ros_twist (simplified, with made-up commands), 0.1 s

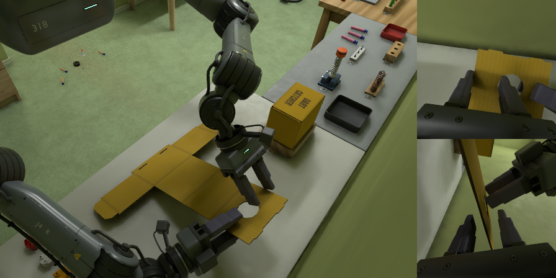R 671 -32 122, 23 97 9, -34 0 94, 40. L 665 54 137, 67 1 -74, 1 -100 0, 45. Base. Camera 821 -314 742, -43 50 -76, 73 68 4

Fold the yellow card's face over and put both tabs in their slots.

right_twist: {linear: {x: 0.006, y: 0.013, z: 0.004}, angular: {x: 0.00, y: 0.00, z: 0.00}}
right_gripper: {position: 0.000}
left_twist: {linear: {x: 0.000, y: 0.000, z: 0.000}, angular: {x: 0.00, y: 0.00, z: 0.00}}
left_gripper: {position: 0.040}
cmd_vel: {linear: {x: 0.000, y: 0.000}, angular: {z: 0.00}}
